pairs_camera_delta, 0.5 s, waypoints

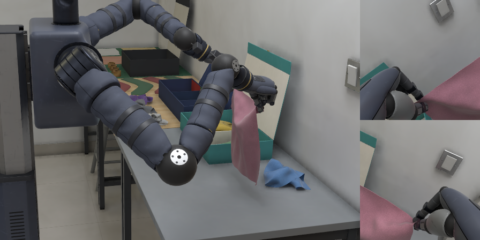R 233 -37 1589, 15 74 65, 90 -38 23, 0, tips 11 43 125, 19 50 125, 6 45 63, -10 43 56, -22 42 51. L 173 -108 1803, 30 92 24, -95 32 -5, 0, tips 15 -39 125, 17 -53 126, 7 -45 62, -10 -43 56, -22 -42 51. Base. Camera 1556, 2 -95 -31

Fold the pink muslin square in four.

R: position x=+7 y=+14 z=+6 rotation rx=-0.9 ry=+0.3 rz=+0.6 grip=+1 thumb thumb_x=+5 thumb_y=+20 thumb_z=-7 index index_x=+1 index_y=-18 index_z=-8 middle middle_x=+0 middle_y=-1 middle_z=+0 ring ring_x=+0 ring_y=+0 ring_z=-1 little little_x=+1 little_y=-1 little_z=+0 | L: position x=+7 y=+13 z=+6 rotation rx=-0.3 ry=-0.5 rz=+0.7 thumb thumb_x=+2 thumb_y=-18 thumb_z=-6 index index_x=+3 index_y=+17 index_z=-7 middle middle_x=+0 middle_y=+0 middle_z=+0 ring ring_x=+0 ring_y=+0 ring_z=+0 little little_x=+1 little_y=+1 little_z=+1 | base forward=+0 left=+0 turn_left=+0.0
